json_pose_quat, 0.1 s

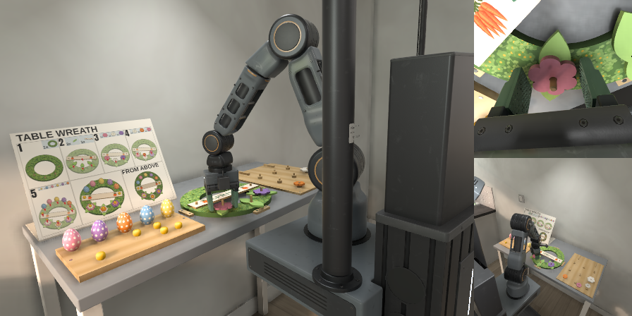R 365 129 23, 0 0 -100, -39 -92 0, 62. Base. Camera -385 625 347, 78 -58 -21, -61 -79 -6
{"arm": {"position": [0.365, 0.129, 0.023], "rotation": [0.000, 0.980, -0.200, 0.001], "gripper": 0.062}, "base": [0.000, 0.000, 0.000]}

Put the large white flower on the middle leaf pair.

{"arm": {"position": [0.365, 0.129, 0.036], "gripper": 0.067}}
